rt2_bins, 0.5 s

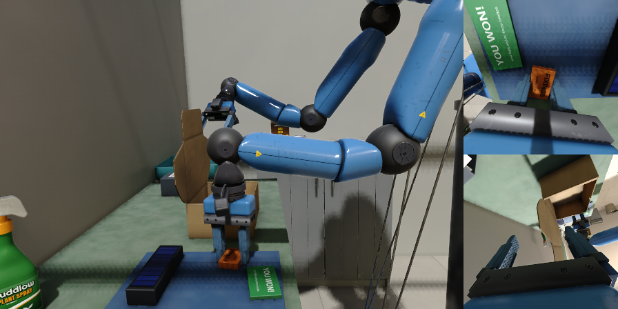R 623 -194 237, 27 70 -66, -93 36 0, 94. L 535 248 22, 0 0 -100, 97 -24 0, 41. Base. Camera 479 854 329, 8 -98 -16, -100 -7 -6

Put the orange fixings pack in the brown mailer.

0 128 128 128 128 128 128 0 128 126 136 128 126 128 154 128 128 128
